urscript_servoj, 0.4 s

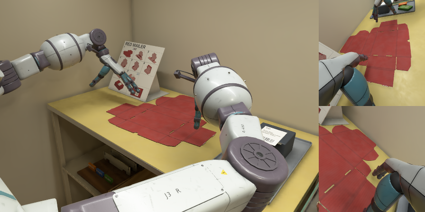R joints 122 20 -72 73 65 -80 34, 930 14 916, -14 -4 -99, 95 28 -14, 119, tips 21 -14 152, 30 130 154, 6 130 155. L joints 125 54 -73 60 102 -89 -37, 846 501 941, -25 7 -97, -66 72 22, 119, tips 20 35 142, 37 -168 130, 6 -190 126. Torso joints 274. Base. Camera 141 -510 1377, 66 64 -40, 70 -72 0
servoj([2.1230, 0.3501, -1.2646, 1.2772, 1.1293, -1.3924, 0.5965]) # right
rq_move(0) # right
set_thumb([0.021, -0.014, 0.152]) # right
set_index([0.030, 0.130, 0.154]) # right
set_middle([0.006, 0.130, 0.155]) # right
servoj([2.1807, 0.9465, -1.2728, 1.0390, 1.7880, -1.5598, -0.6542]) # left
rq_move(0) # left
set_thumb([0.020, 0.035, 0.142]) # left
set_index([0.037, -0.168, 0.130]) # left
set_middle([0.006, -0.190, 0.126]) # left
set_torso([0.274])
set_base([0.000, 0.000, 0.0000])

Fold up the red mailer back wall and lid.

servoj([2.1230, 0.3516, -1.2642, 1.2798, 1.1292, -1.3922, 0.5978]) # right
servoj([2.1532, 0.9041, -1.2697, 0.9288, 1.7785, -1.5783, -0.7771]) # left
set_thumb([0.019, 0.038, 0.141]) # left
set_index([0.037, -0.176, 0.121]) # left
set_middle([0.006, -0.190, 0.125]) # left
set_base([0.000, 0.000, 0.0002])
